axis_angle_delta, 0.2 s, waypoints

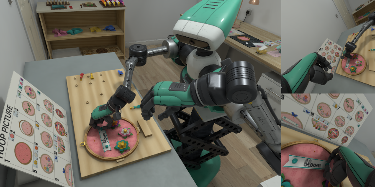R 590 137 849, 0 0 -100, 97 -26 0, 2, tips 18 33 107, 19 56 109, 7 45 63, -10 43 56, -22 42 51. L 440 382 1157, 20 -16 -97, -77 59 -26, 12, tips 15 -33 125, 21 -60 125, 4 -60 126, -12 -61 122, -28 -63 109. Base. Camera 583 724 1504, -21 -76 -61, -97 22 6

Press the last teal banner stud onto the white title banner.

right position: -0.1 0.0 0.1; gripper: 0.5; thumb: 0.0 -0.3 0.0; index: 0.0 0.3 -0.1; middle: 0.0 0.0 0.0; ring: 0.0 0.0 0.0; little: 0.0 0.0 0.0
left position: 0.0 0.0 0.0; gripper: 1.2; thumb: 0.0 0.0 0.0; index: 0.0 0.0 0.0; middle: 0.0 0.0 0.0; ring: 0.0 0.0 0.0; little: 0.0 0.0 0.0
base: 0.0 0.0 0.0
